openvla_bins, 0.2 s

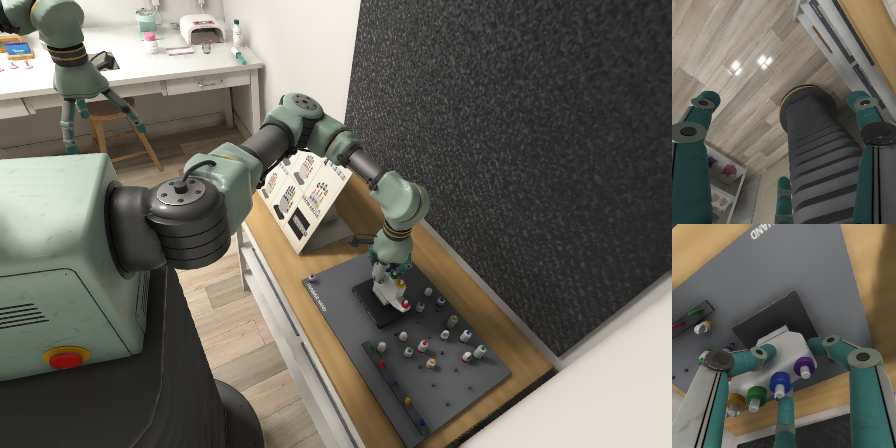R 117 121 888, -8 70 71, 47 -60 64, 33, tips 0 -18 145, 30 18 144, -17 12 145. L -520 -209 802, -10 69 71, 96 -12 26, 142, tips 0 82 147, 71 -41 147, -71 -41 147. Base. Camera 820, 11 -69 -71

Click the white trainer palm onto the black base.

129 128 129 128 128 128 33 128 128 128 129 128 129 128 128 129 129 128 129 128 128 128 255 128 128 128 128 128 128 128 128 128 128 128 128
